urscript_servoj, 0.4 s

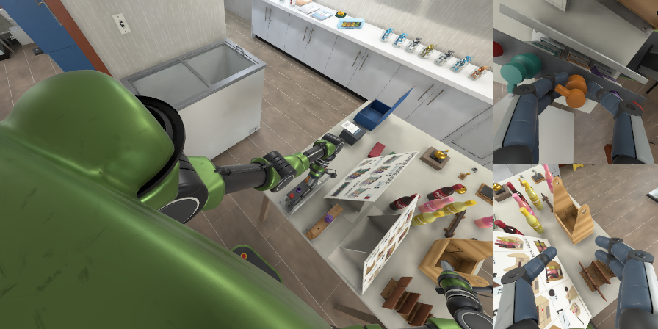R joints 41 -6 114 45 -66 68, 514 -495 306, 58 -49 -65, -64 -77 0, 57, tips 0 -38 146, 12 37 146, -12 36 146. L joints -14 42 37 16 -115 25, 603 63 175, 0 0 -100, -99 -16 0, 29, tips 0 25 145, 12 -19 146, -12 -22 146. Torso joints 818. Base. Camera 87 43 1008, 39 34 -86, 65 -76 0
servoj([0.7081, -0.1077, 1.9896, 0.7889, -1.1581, 1.1824]) # right
rq_move(139) # right
set_thumb([0.000, -0.038, 0.146]) # right
set_index([0.012, 0.037, 0.146]) # right
set_middle([-0.012, 0.036, 0.146]) # right
servoj([-0.2413, 0.7258, 0.6472, 0.2856, -2.0057, 0.4403]) # left
rq_move(197) # left
set_thumb([0.000, 0.025, 0.145]) # left
set_index([0.012, -0.019, 0.146]) # left
set_middle([-0.012, -0.022, 0.146]) # left
set_torso([0.818])
set_base([0.000, 0.000, 0.0000])

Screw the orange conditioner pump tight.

servoj([0.7090, -0.1079, 1.9895, 0.7897, -1.1584, 1.1816]) # right
set_middle([-0.012, 0.037, 0.146]) # right
servoj([-0.1724, 0.5312, 0.9850, 0.6610, -1.7450, 1.2645]) # left
rq_move(168) # left
set_thumb([0.000, 0.031, 0.145]) # left
set_index([0.012, -0.030, 0.146]) # left
set_middle([-0.012, -0.030, 0.146]) # left
set_base([0.000, 0.000, 0.0007])
